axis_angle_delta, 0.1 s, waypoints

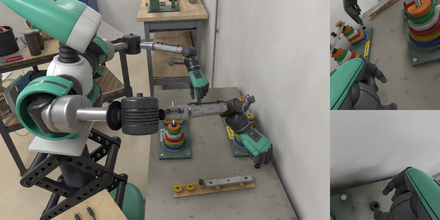R 712 -185 865, 13 11 -99, 71 -70 1, 19, tips 15 23 125, 15 71 125, 7 43 74, -10 40 66, -21 40 59. L 528 200 874, -1 -1 -100, -36 93 -1, 28, tips 15 -17 124, 15 -77 126, 6 -43 74, -10 -40 66, -22 -39 59. Base. Camera 423 -850 1531, -3 83 -56, 100 1 -5

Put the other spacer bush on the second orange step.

right position: 0.2 0.2 -1.6; rotation: 0.01 -0.20 0.98 0.8; gripper: 2.1; thumb: 0.0 0.0 0.0; index: 0.1 0.1 0.0; middle: 0.0 0.0 -0.1; ring: 0.0 0.0 0.0; little: 0.0 0.0 0.0
left position: 0.0 0.0 0.0; rotation: -0.54 0.08 -0.84 0.6; thumb: 0.0 0.0 0.0; index: 0.0 0.0 0.0; middle: 0.0 0.0 0.0; ring: 0.0 0.0 0.0; little: 0.0 0.0 -0.1
base: 0.0 0.0 0.0
